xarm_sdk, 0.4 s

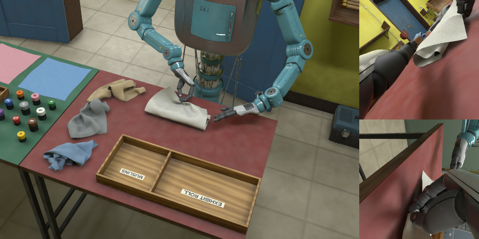R 424 -42 786, 70 -4 -71, 6 100 0, 0, tips 14 46 122, 21 56 125, 5 51 122. L 477 201 761, 27 -36 -89, -56 70 -45, 29, tips 56 -104 74, 26 -141 100, 4 -154 102. Base. Camera 1761 282 2025, -69 -17 -70, -29 95 6
right.set_servo_cartesian([423.9, -42.4, 786.3, -179.6, 44.7, 176.9])
right.set_gripper_position(0)
right.move_thumb(13.9, 45.7, 121.7)
right.move_index(21.5, 56.5, 125.2)
right.move_middle(4.8, 51.0, 122.0)
left.set_servo_cartesian([477.0, 200.6, 761.0, -153.3, -0.4, -141.5])
left.set_gripper_position(255)
left.move_thumb(55.6, -103.6, 74.4)
left.move_index(26.3, -141.1, 100.1)
left.move_middle(4.4, -153.6, 101.6)
base.move(0.0, 0.0, 0.0)

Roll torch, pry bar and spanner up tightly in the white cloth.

right.set_servo_cartesian([424.4, -41.4, 795.0, -179.7, 44.7, 176.9])
right.move_thumb(17.3, 58.5, 116.0)
right.move_index(19.7, 44.3, 119.6)
right.move_middle(4.9, 50.2, 121.8)
left.set_servo_cartesian([461.7, 216.8, 757.1, -156.0, -2.2, -152.4])
left.set_gripper_position(257)
left.move_thumb(56.0, -104.2, 74.3)
left.move_index(26.7, -144.0, 95.6)
left.move_middle(3.9, -153.5, 101.7)
base.move(0.1, 0.0, 0.0)
